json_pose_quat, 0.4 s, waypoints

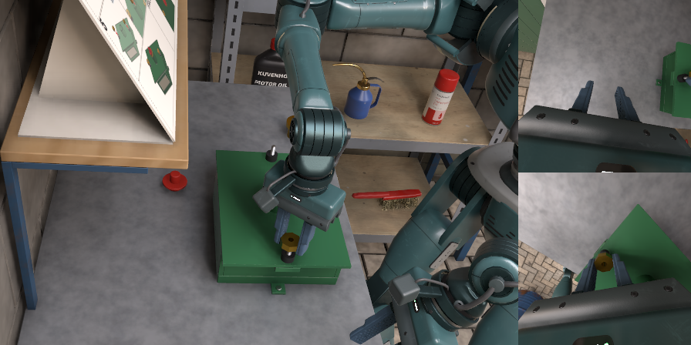R 497 -83 133, 0 1 -100, 40 -91 -1, 29. L 540 131 154, 45 -29 -85, -53 -85 0, 40. Base. Camera 974 374 819, -49 -58 -65, -83 55 14
{"right": {"position": [0.497, -0.083, 0.133], "rotation": [0.005, -0.978, -0.206, -0.003], "gripper": 0.029}, "left": {"position": [0.540, 0.131, 0.154], "rotation": [0.079, 0.923, -0.266, 0.267], "gripper": 0.040}, "base": [0.000, 0.000, 0.000]}

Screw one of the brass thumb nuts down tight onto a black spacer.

{"right": {"position": [0.497, -0.084, 0.130], "rotation": [0.004, -0.986, 0.170, 0.001], "gripper": 0.000}, "left": {"position": [0.540, 0.131, 0.153]}}
